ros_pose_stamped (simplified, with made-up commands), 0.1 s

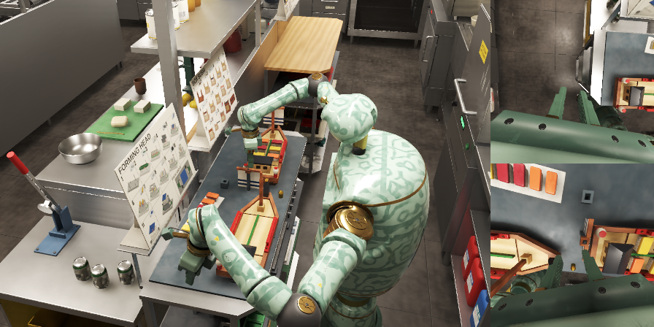R 456 -313 1057, -1 3 -100, 33 -94 -3, 37. L 424 398 1177, 25 -5 -97, -18 -98 0, 24. Base. Camera 69 1137 2081, 22 -79 -57, -97 -26 -2
right_pose: {position: {x: 0.4558, y: -0.3129, z: 1.0571}, orientation: {x: -0.986, y: -0.168, z: 0.000, w: 0.017}}
right_gripper: {position: 0.0373}
left_pose: {position: {x: 0.4242, y: 0.3982, z: 1.1770}, orientation: {x: 0.988, y: -0.087, z: 0.128, w: 0.013}}
left_gripper: {position: 0.0240}
base: {forward: 0.0000, left: 0.0000, turn_left: 0.000}

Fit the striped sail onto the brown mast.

right_pose: {position: {x: 0.4677, y: -0.3325, z: 1.0397}, orientation: {x: -0.998, y: -0.051, z: 0.000, w: 0.023}}
left_pose: {position: {x: 0.4243, y: 0.3983, z: 1.1767}, orientation: {x: 0.988, y: -0.087, z: 0.128, w: 0.013}}
base: {forward: 0.0000, left: 0.0001, turn_left: 0.000}
